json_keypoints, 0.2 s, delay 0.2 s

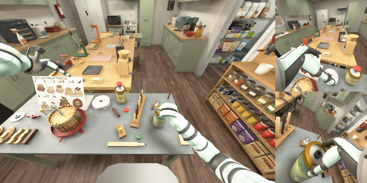R 446 -168 178, 18 10 -98, 82 -57 9, 81, tips 13 -11 103, 18 91 103, 3 88 105. L 489 356 459, 41 -49 -77, -76 -64 1, 81, tips 13 10 103, 18 -89 104, 3 -89 105. Base. Head 0 42. Camera 88 2 699, 73 0 -69, 0 -100 0
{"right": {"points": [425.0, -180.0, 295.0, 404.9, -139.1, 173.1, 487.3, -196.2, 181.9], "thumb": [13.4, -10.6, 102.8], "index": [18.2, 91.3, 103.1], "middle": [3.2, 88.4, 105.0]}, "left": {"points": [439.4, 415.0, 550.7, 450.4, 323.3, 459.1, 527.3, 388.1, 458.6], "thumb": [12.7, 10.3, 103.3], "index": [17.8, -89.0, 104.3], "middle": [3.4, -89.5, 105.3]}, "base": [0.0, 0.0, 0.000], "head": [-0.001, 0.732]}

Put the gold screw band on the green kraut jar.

{"right": {"points": [426.4, -180.2, 293.7, 406.9, -140.0, 171.5, 489.1, -197.2, 181.0], "thumb": [13.3, -11.9, 102.5], "index": [18.3, 92.3, 102.6], "middle": [3.0, 88.9, 105.0]}, "left": {"points": [440.8, 414.4, 550.4, 451.6, 322.7, 458.7, 528.6, 387.5, 458.2]}, "head": [-0.003, 0.731]}
